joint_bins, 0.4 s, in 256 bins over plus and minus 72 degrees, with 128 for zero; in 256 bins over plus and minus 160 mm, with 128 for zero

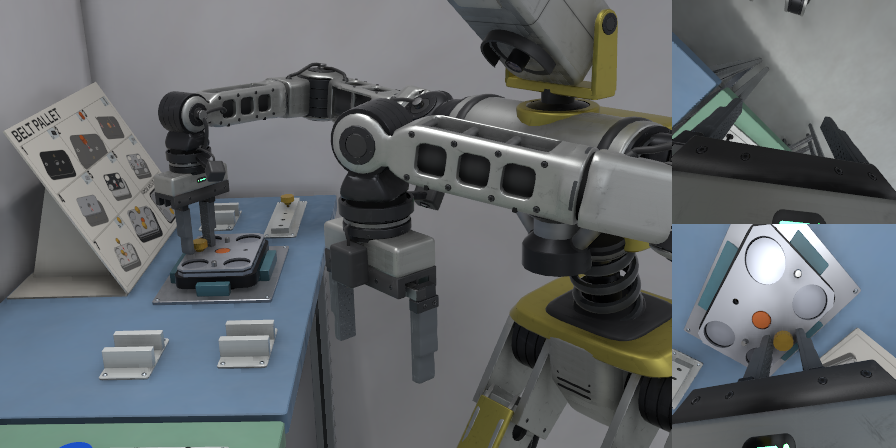R joints 55 96 -50 108 -85 93 -90, 331 -473 907, 0 0 -100, 98 22 0, 33. L joints 104 35 -88 98 -77 99 -115, 437 128 982, 0 0 -100, 0 100 0, 110. Torso joints 324. Base. Camera 919 752 1373, -54 -78 -32, -81 59 -5

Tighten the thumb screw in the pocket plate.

126 128 130 128 128 128 50 40 128 128 128 128 128 128 128 255 128 128 128 128
